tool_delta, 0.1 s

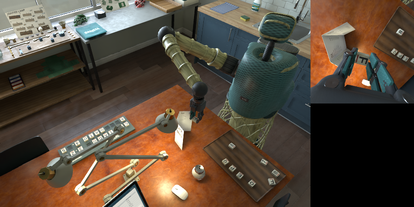R 222 1024 896, 1 100 -1, 74 -1 -67, 35. Base. Camera 1301, -2 71 71, 100 3 0

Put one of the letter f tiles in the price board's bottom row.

R480442489501500502486 B500500500
